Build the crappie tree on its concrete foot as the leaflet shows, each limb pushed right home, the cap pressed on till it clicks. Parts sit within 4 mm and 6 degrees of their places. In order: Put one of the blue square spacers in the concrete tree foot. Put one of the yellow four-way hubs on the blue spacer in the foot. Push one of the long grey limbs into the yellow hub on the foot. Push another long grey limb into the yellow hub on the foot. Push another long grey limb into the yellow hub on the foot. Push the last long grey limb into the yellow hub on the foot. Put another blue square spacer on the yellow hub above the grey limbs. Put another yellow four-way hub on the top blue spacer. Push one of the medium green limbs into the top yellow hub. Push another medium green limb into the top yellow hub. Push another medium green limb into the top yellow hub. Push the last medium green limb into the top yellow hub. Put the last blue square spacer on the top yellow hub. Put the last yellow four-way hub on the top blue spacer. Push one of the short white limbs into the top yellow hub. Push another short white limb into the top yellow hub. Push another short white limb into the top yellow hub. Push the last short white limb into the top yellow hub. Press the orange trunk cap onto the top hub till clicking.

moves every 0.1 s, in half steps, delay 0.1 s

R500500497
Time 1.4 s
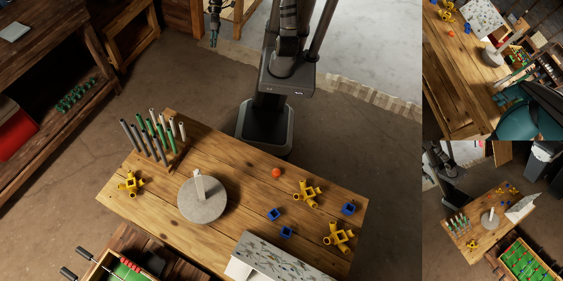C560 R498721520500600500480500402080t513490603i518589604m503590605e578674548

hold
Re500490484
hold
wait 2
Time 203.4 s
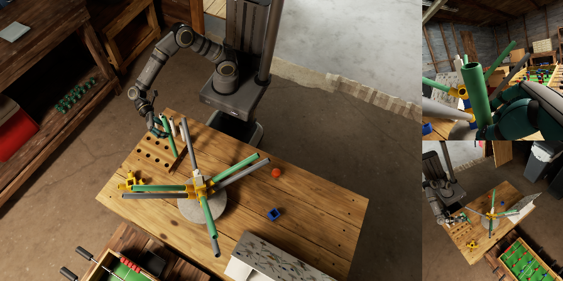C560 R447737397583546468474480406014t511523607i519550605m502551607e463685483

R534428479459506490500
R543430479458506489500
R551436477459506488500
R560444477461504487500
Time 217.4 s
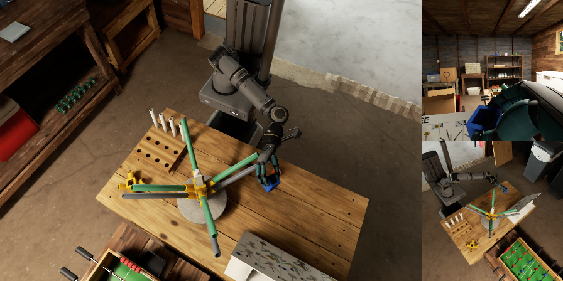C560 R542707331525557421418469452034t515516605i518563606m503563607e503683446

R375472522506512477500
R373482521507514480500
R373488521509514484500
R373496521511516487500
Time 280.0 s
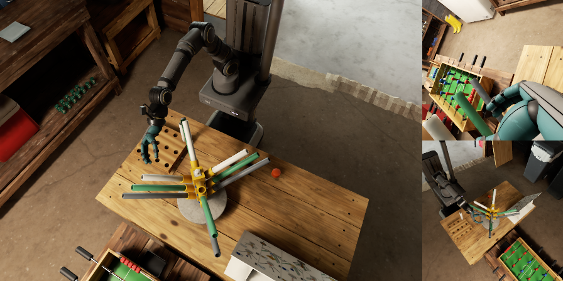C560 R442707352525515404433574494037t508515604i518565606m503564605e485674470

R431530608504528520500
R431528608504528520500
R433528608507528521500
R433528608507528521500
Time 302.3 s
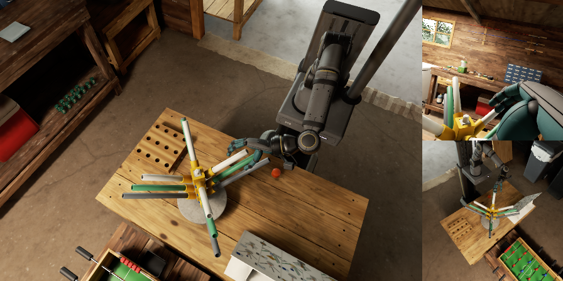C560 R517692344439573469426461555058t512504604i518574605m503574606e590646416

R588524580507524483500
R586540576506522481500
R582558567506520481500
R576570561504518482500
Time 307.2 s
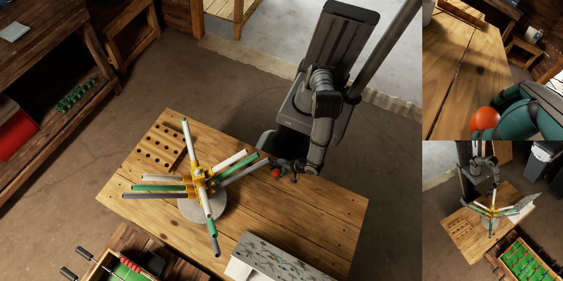C560 R568796375479597484441500581031t515517606i518561607m503560607e586676383

R498484501
R498466501
R498456501
R498460501
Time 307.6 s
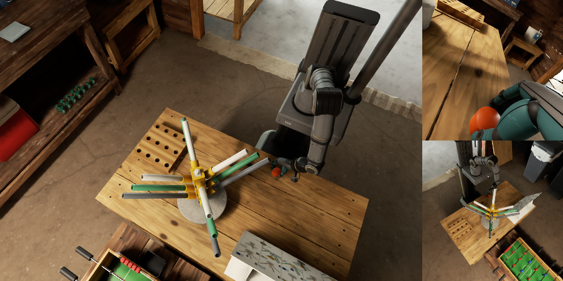C560 R568794375479597484441500581031t515517606i518561607m503561608e586674384

R498474501
hold
R500496500
hold
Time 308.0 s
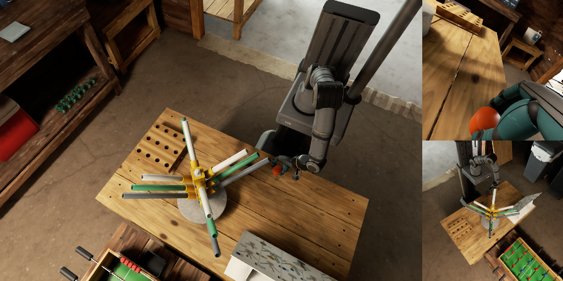C560 R568788376479596484441500581031t514517606i518561607m503561608e586670387

hold
R494484476498498496500
R486468453496496493500
R479450427494492489500
R471438416493490488500
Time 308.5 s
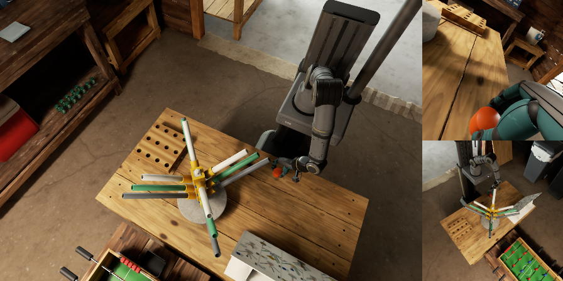C560 R566785370482597483440503580031t514517606i518561607m503561608e585668388

R466428407493486488500
R461422405493486488500
R456418410494484489500
R452414415494482489500
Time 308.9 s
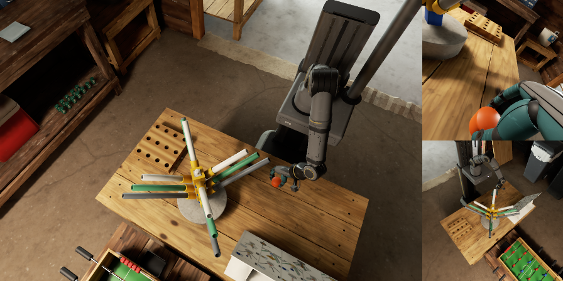C560 R561772354491597478434511574031t514517606i518561607m503561608e582663394

R449412421495482491500
R444410426496480493500
R440410430497480495500
R436408437497478495500
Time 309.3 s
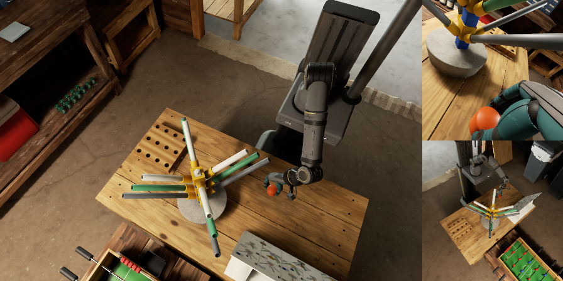C560 R553758341498597475427515567031t514517606i518561607m503561608e579661398

R430406445497478495500
R426404451496476497500
R423406457497476499500
R419406464498474501500
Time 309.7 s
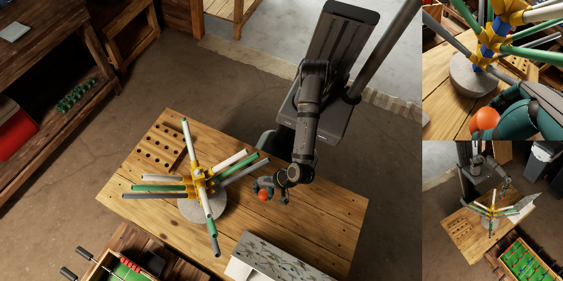C560 R541742330505597474419519556031t514517606i518561607m503561608e575660400

R415408473499474503500
R410408480500472504500
R406412489500472504500
R402416498501470506500
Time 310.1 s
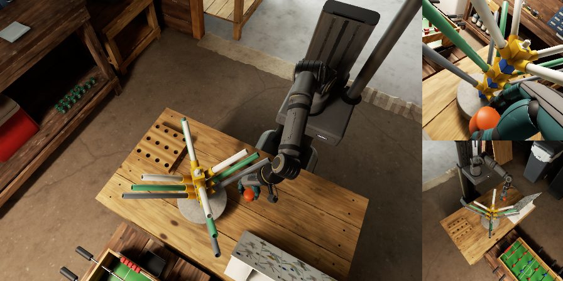C560 R524723325508597475410518540031t514517606i518561607m503561608e572662401

R398420509499470507500
R395428520498468510500
R392438531498468510500
R390450541499468512500
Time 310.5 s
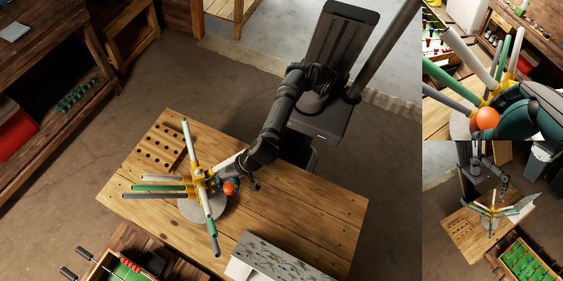C560 R505709327509597477403514522031t514517606i518561607m503561608e566665403

R394468552499470512500
R401484557499470512500
R419500557498476510500
R440508546498482508500
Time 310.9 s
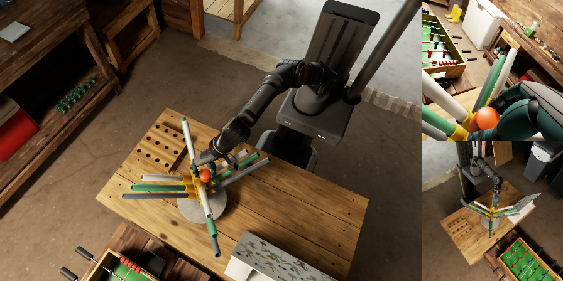C560 R489704335507597478400508506031t514517606i518561607m503561608e560667408

R466508530
hold
R497500504500498500500
R500500500
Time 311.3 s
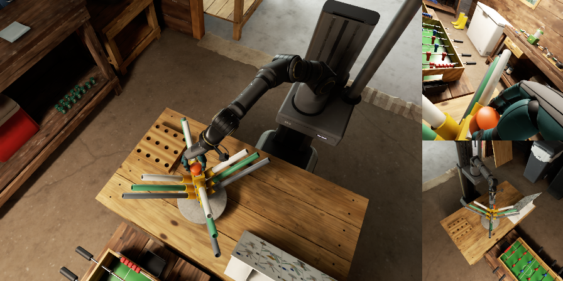C560 R481705341505597478400505497031t514517606i518561607m503561608e557666413

hold
hold
R502502499502500504500
R502504499503500505500
R502508499
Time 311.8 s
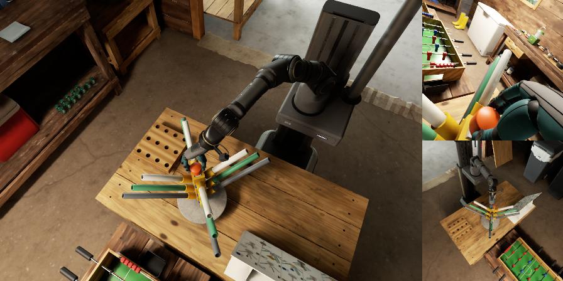C560 R481705341505597478400504497031t514517606i518561607m503561608e557666413

R500512500
R500516500
R500516500
R500518500
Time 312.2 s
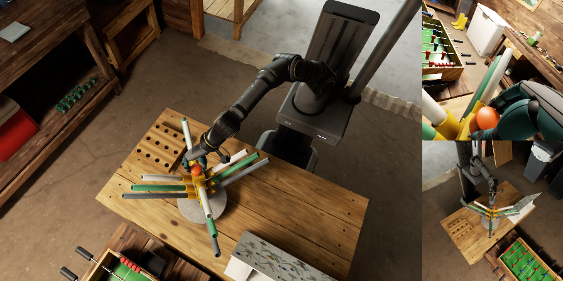C560 R481707341503598479400503497031t514517606i518561607m503561608e557665414

R500518500
R500516500
R500512500
R500514500
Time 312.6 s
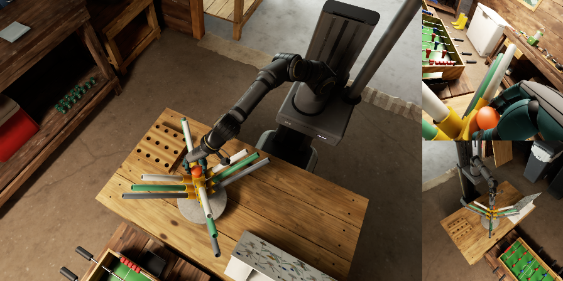C560 R481710341503598479400502497031t514517606i518561607m503561608e557665414

R500516500
hold
hold
hold
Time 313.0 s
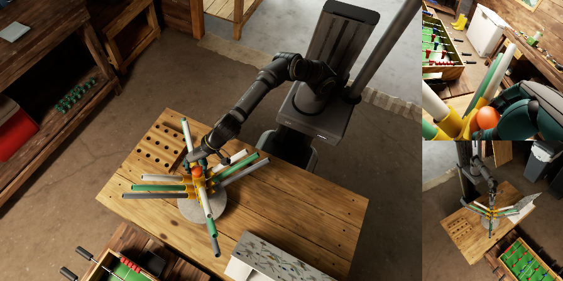C560 R481711341502598479400502497030t514518606i518561607m503561607e557665414

R499508498
R499500498
R499496498
R500492500
R500492500
hold
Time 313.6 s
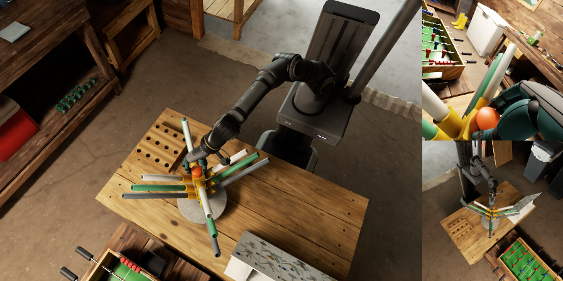C560 R481710341503598479400502497031t514517606i518561607m503561607e557665414

hold
Rt497493499i500507500m500506500
Rt495479498i500516500m500513501
Rt495476496i500517499m500514500
Ri500514498m500512499
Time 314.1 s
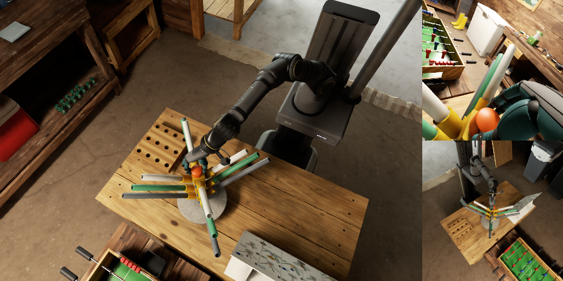C560 R481710341503598479400502497042t512511606i518567607m503565608e557665414

Rt498496498i500502499m500504498
Rt500505500i500497499m500500498
Rt500509501
hold
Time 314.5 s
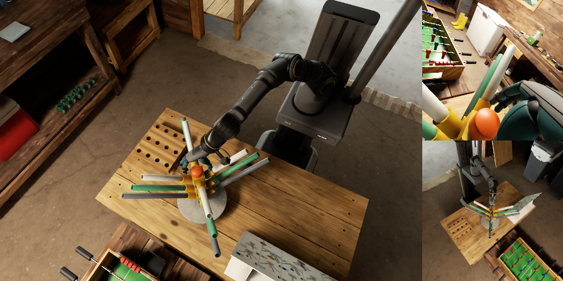C560 R481710341503598479400502497066t508497603i518577605m503575606e557665414

Rt500505500i500499500
Rt500503500
hold
hold
R498476505t504498500i500502500m500502499
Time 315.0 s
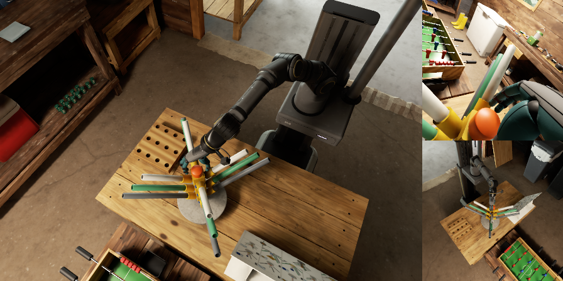C560 R481710341503598479400503497057t509505604i518574605m503574606e557665414

R498454510t504493500i500507500m500507499
R498434517498502501500t503493501
R502428524496502502500
R511422537494500501500
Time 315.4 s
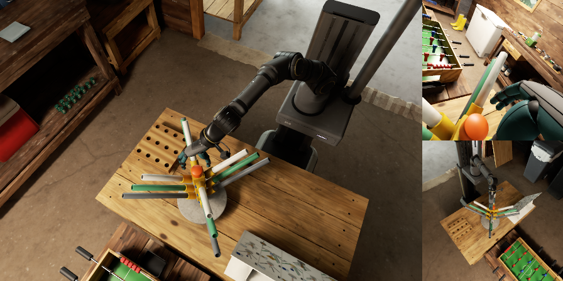C560 R481703343503598479400502497067t512500604i518580605m503579605e558664415

R523418551492500502500e537444548
R533420566496500500500e549440553
R540424570502500499500e551446548
R535438561508500498500
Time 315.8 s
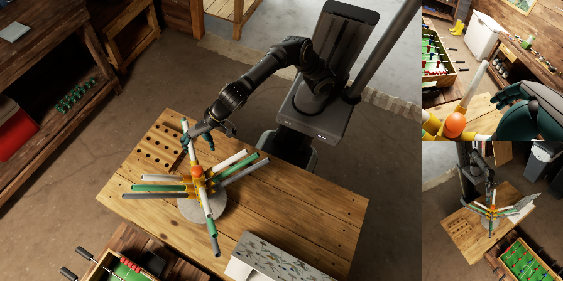C560 R484689351501597475400501497070t512498605i518581605m503581605e563656422

R529452546508500498500
R517472527
R507486512504500498500
hold
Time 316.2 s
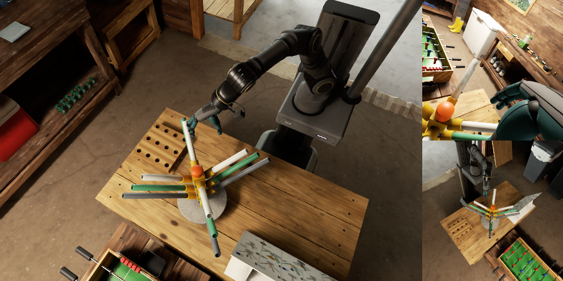C560 R490680360502598478400502498070t512498605i518581605m503581605e570650427

hold
R500500500
hold
hold
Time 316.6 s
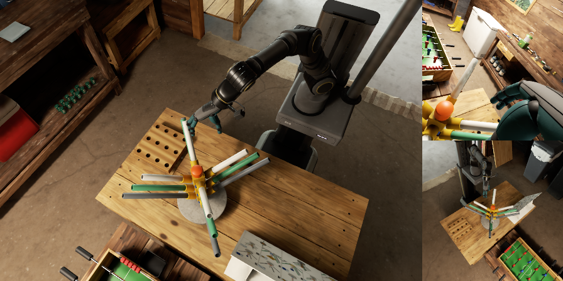C560 R490679360503598479400502497070t512498605i518581605m503581605e570650427

hold
hold
hold
hold
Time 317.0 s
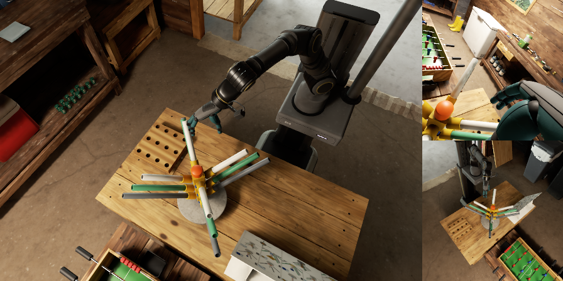C560 R490679360503598479400502498070t512498605i518581605m503581605e570650427

hold
hold
hold
hold
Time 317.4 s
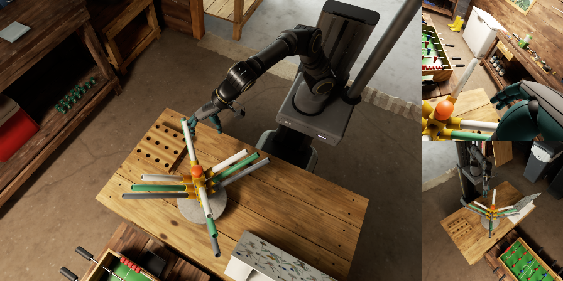C560 R490679360503598479400502498070t512498605i518581605m503581605e570650427

done
